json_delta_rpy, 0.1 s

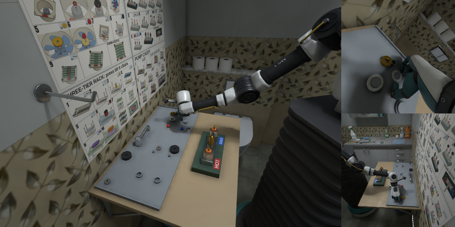R 413 -590 4, 0 0 -100, -26 -97 0, 28, tips 16 18 107, 16 77 107, 6 44 74, -10 40 67, -22 39 60. Base. Camera 623 308 638, -13 -83 -55, -98 18 -3

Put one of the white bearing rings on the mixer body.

{"arm": {"position": {"x": 0.5, "y": -0.3, "z": -0.5}, "grip": 0.23, "index": {"index_x": 0.5, "index_y": -1.1, "index_z": 0.4}}}
